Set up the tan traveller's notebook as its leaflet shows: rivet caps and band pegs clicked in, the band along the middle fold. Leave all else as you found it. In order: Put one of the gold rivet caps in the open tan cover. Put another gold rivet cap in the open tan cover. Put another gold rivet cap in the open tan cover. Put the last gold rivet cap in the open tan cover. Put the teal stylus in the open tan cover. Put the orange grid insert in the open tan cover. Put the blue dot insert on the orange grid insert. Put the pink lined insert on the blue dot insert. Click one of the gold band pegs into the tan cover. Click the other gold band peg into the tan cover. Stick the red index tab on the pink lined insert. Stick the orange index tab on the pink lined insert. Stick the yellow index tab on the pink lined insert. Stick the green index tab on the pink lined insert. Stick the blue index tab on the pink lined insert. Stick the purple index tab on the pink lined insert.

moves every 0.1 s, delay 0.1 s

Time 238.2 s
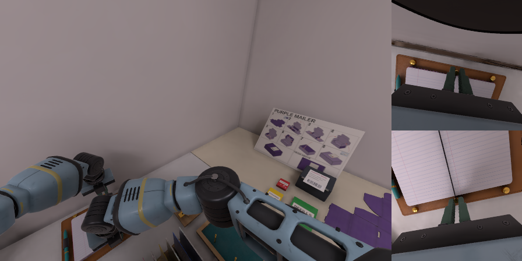C529 R432646317486597517578500563010e514570305 L401638358486597518578500563010e404564274

R500501500
R500502499
R500503499
R500504499
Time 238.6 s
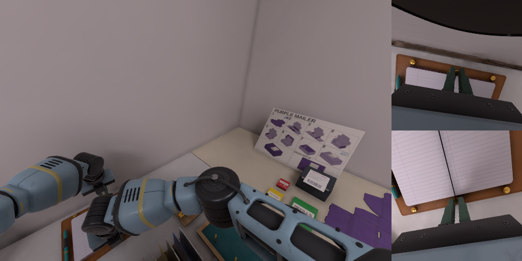C529 R432646317485597518578500563010e514570305 L401638358486597518578500562010e404564274

R500505500
R500506500
R500507500
R501508500
R501509500
R500509500
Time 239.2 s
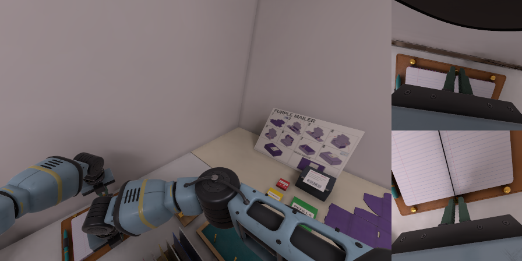C529 R432646318485597518578500563010e514570305 L401638358486597518578500563010e404564274

R501510500500501499500
R501511500
R499501501499500500500 L499501501
R499500501499499500500
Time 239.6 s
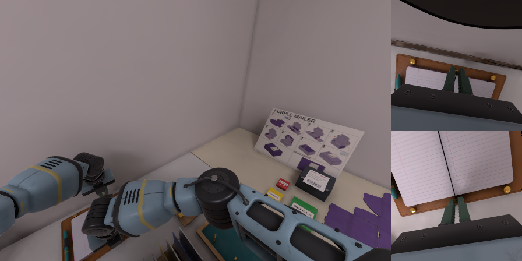C529 R432646317485597518578500562010e514570305 L401638358486597517578500562010e404564274

hold
hold
hold
L500506498
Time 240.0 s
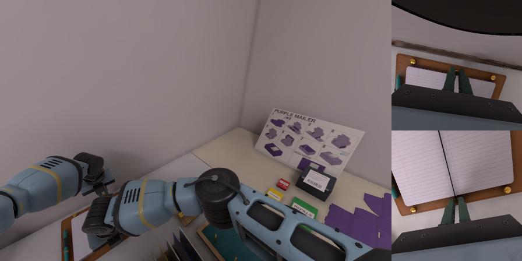C529 R432646318485597518578500563010e514570305 L401638358486597518578500563010e404564274

L500512497
L500511498
L501507500
L501506500
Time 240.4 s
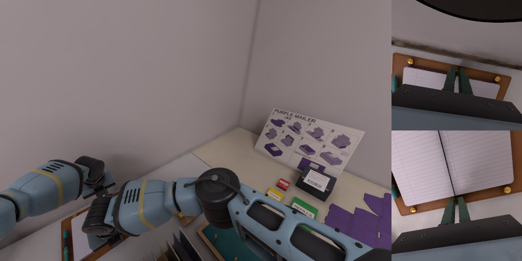C529 R432646317485597518578500563010e514570305 L401642357486597518578500563010e404565273

L500505500
L499503500
L500501500
hold
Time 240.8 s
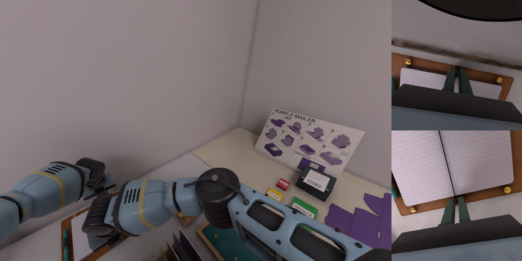C529 R432646317485597518578500563010e514570305 L401643357486597518578500563010e405567273

hold
L500502500
L500505501
L501508500
L500509500
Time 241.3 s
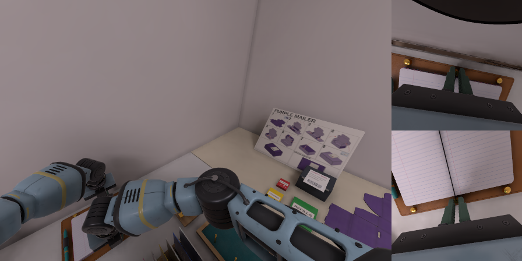C529 R432646318485597518578500563010e514570305 L401644357486597518578500563010e405567274

L500505499
L500500499
L501498500
hold
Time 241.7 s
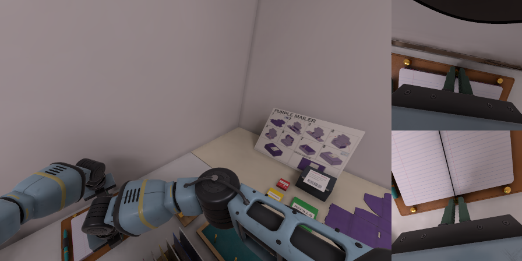C529 R432646317485597518578500563010e514570304 L401644357486597518578500563010e405567273

hold
R500500500500500500514 L501499500500500500514
hold
hold
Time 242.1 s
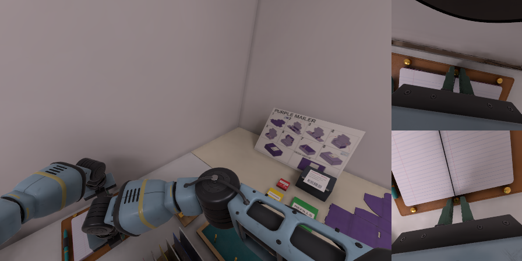C529 R432646318485597518578500563024e514570305 L401644357486597517578500563024e405567274

hold
R500498500 L499498500
R500493500 L499493500
R500486500 L500486500
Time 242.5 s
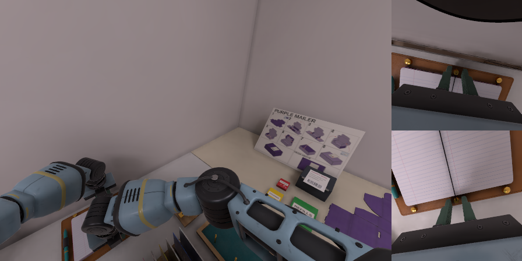C529 R432645317485597518578500563024e514570305 L401643357486597517578500563024e405567274

R500480500 L500480500
R500482500 L500483500
L500492500
R500499500
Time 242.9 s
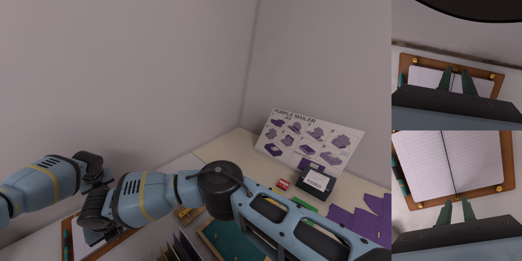C529 R432638317485597518578500563024e515566307 L401636357486597518578500563024e402563273

hold
hold
hold
R506494500493509499500 L500486484498500498500e480484490
R513488501487518498500 L499472468495500496500
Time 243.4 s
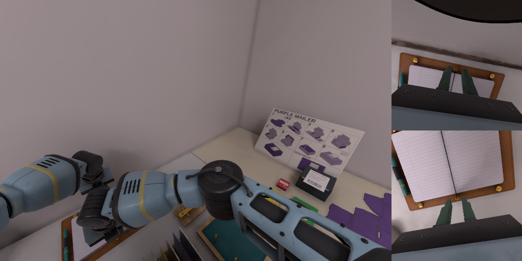C529 R433637317487598514581502558024e515566307 L401634354487598516578500562024e398560271

R515486502485522497500 L497465461494500495500
R514488501485522496500 L499467461494500494500
R514486501486522495500e504495504 L499466462494500494500
R515486501486522494500e503494504 L499466462493500495500
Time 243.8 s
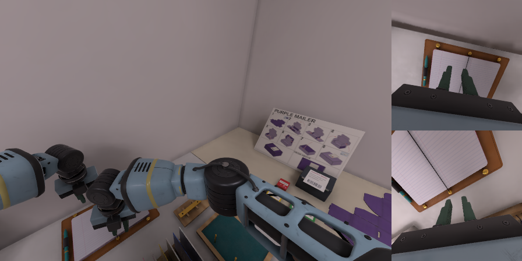C529 R439632318493600498595507531024e518566309 L400620340493599510578499562024e386552262

R515485502486521493500 L500466461493500495500
R513487501488519493500 L500468464494500495500
R508492500493512495500 L499480478496500497500e490489486
R503498500497504498500 Le498494496
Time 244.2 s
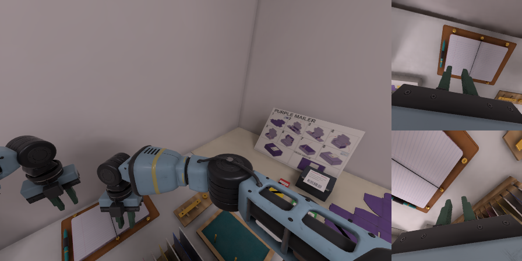C529 R445626318499598481600501500024e519564310 L399606324499600501578500562024e376545251

L501500499
hold
hold
hold
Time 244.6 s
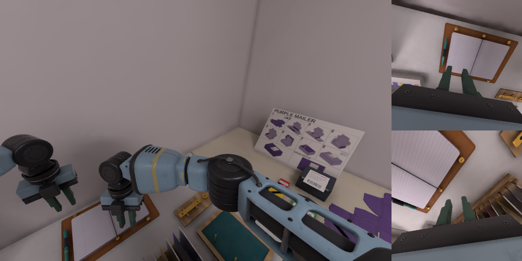C529 R445626318500598479600500499024e519564310 L399606324500600500578500562024e376543250

hold
L499500500
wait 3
B500500503
B500502510
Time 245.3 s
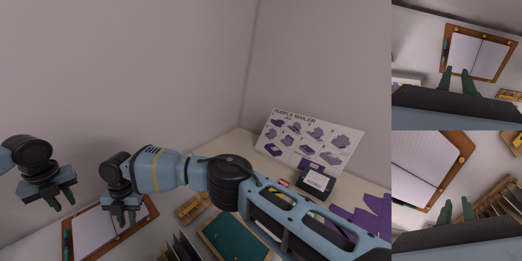C529 R445626318500598479600500499024e519564310 L399606324500600500578500562024e376543250

B499504521
L499500500 B499505533
B499507544
B498508553
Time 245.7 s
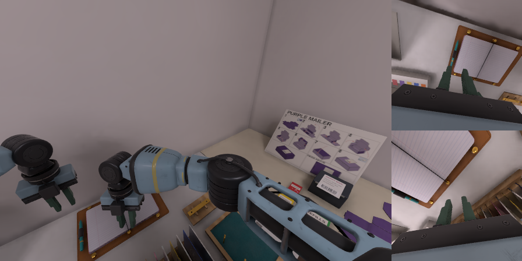C529 R445626318500598479600500499024e521564310 L399606324500600500578500562024e377543252

B498509560
B498510567
B497511572
B497512575
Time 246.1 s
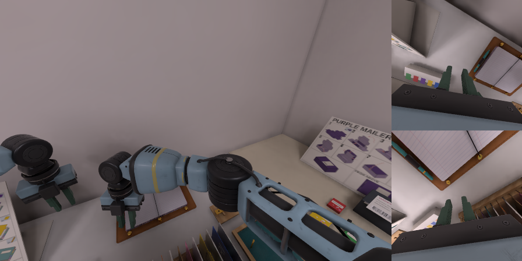C529 R445626318500598479600500499024e522564310 L399606324500600500578500562024e377543254

B497512576
B497512575
B497511574
B498510569
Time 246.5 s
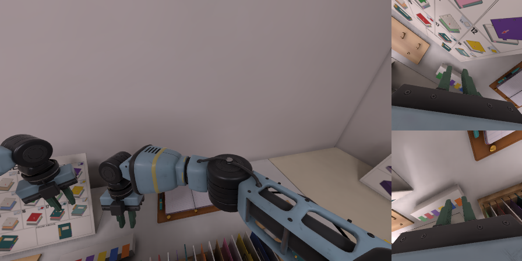C529 R445626318500598479600500499024e522564310 L399606324500600500578500562024e377543254

B498510565
B498509558
B498508549
B499506539
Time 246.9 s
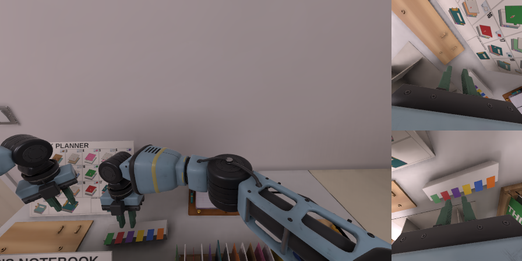C529 R445626319500598479600500499024e522564310 L399606324500600500578500562024e377543252

B499505530
B500503519
hold
hold
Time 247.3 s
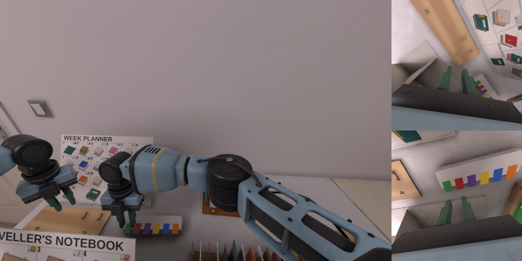C529 R445626319500598479600500499024e520564310 L399606324500600500578500562024e376543250

hold
hold
hold
R507515497
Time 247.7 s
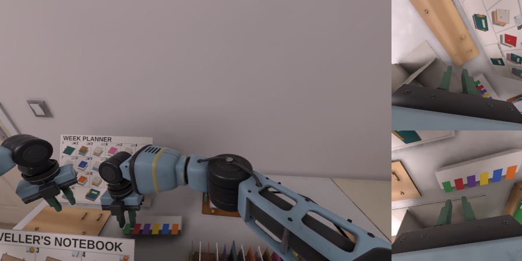C529 R445626319500598479600500499024e519564310 L399606324500600500578500562024e376543250

R513527494
R510520495
R503506499
hold
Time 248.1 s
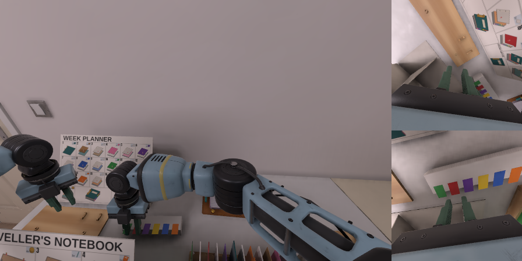C529 R449634317500598479600500499024e523568311 L399606324500600500578500562024e376543250

hold
hold
hold
hold
R499503503
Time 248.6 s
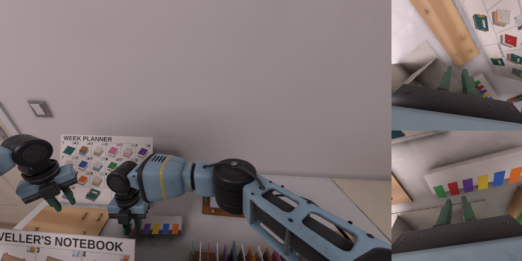C529 R449634317500598479600500499024e523568311 L399606324500600500578500562024e376543250

R499507505500499500500
R500506504
hold
hold
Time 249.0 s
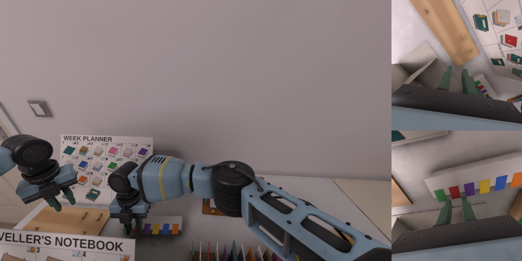C529 R449636318500598479600500500024e522569310 L399606324500600500578500562024e376543250

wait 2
R500504500500501500500
R501508500
R500508500
R500505501
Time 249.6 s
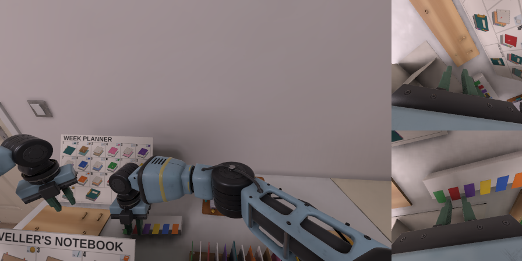C529 R449638318500598479600500499024e522571310 L399606324500600500578500562024e376543250

hold
hold
hold
hold
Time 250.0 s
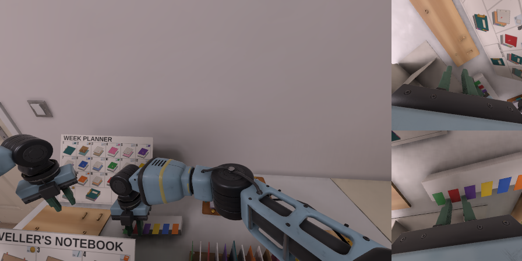C529 R449639318500598479600500499024e522571310 L399606324500600500578500562024e376543250

R500500500500500500496
hold
R500499500
R500495500
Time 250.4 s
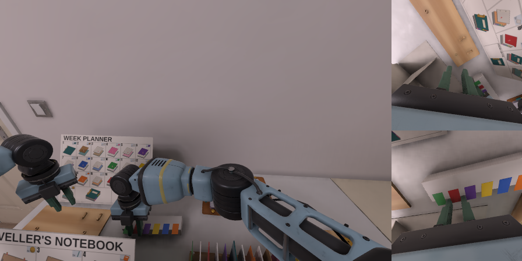C529 R449639319500598479600500499022e522571310 L399606324500600500578500562024e376543250

R502491501500499500500
R516488507501495500500
R531486513501491500500e529489518
R543490519500487499500e537490519
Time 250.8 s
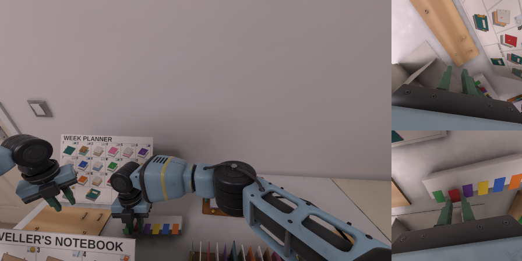C529 R454634321501598480600500504022e529568315 L399606324500600500578500562024e376543250

R549495521500485499500e540494517
R551498521500485499500e542495514
R550497522501485499500e541494511
R551498522501484499500e540494508
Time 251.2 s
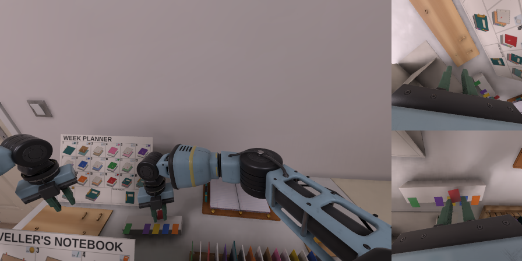C529 R475632330506598482596499527022e547565321 L399606324500600500578500562024e376543250

R550499522500484499500e539494506
R550499522501485499500e538494504
R550501522501485499500e538496502
R549500523500485499500e534495500
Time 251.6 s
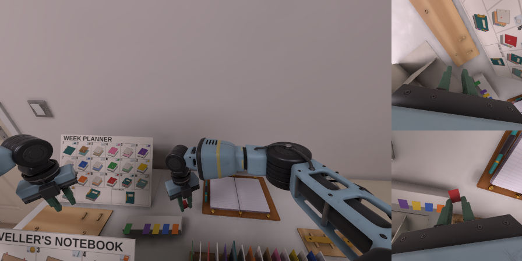C529 R497632339511598485587497549022e565563323 L399606324500600500578500562024e376543250

R550503523499484498500e532496498
R549504524499484498500e530496497
R549505524500485498500e528497496
R549505524500485499500e527498495
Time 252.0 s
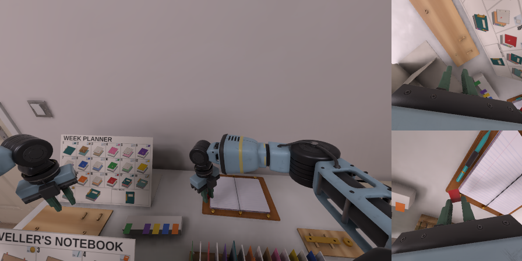C529 R517632349516598487575497566022e575561322 L399606324500600500578500562024e376543250

R549504524499484499500e526497494
R549505523499484498500e522498495
R549504523499485497500e520498495
R550503523498484497500e519498494
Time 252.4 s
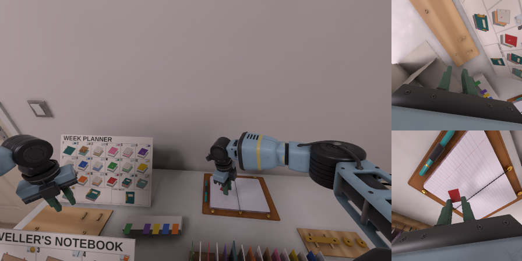C529 R542635360521597491554496584022e589560319 L399606324500600500578500562024e376543250

R549503522498484498500e517498494
R549503523498484498500e515498494
R549504523499484497500e512499495
R550504523499484497500
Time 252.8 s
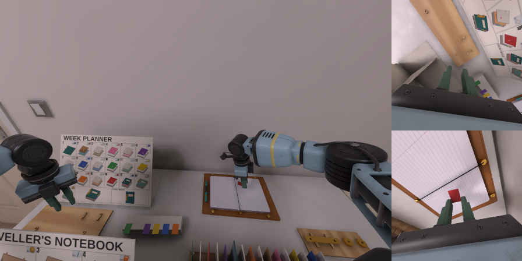C529 R561636369526596492535498594022e594559317 L399606324500600500578500562024e376543250

R548504522498484498500
R540510518498487498500
R528513513499491498500
R513509507500495499500
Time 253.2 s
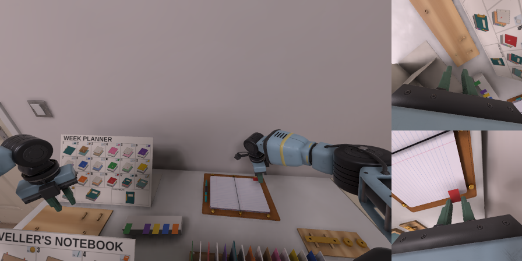C529 R583640379531595496512500599022e597562316 L399606324500600500578500562024e376543250

R503503502
R500500500
hold
hold
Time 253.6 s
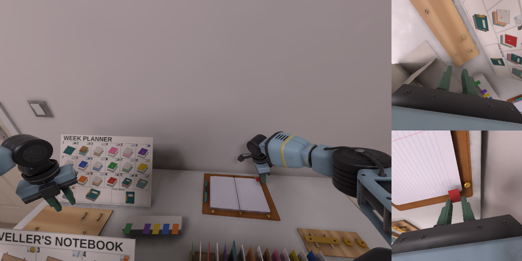C529 R585641380531595497509500600022e597562316 L399606324500600500578500562024e376543250

hold
R499504498
R500507497
R500506498
R500503500
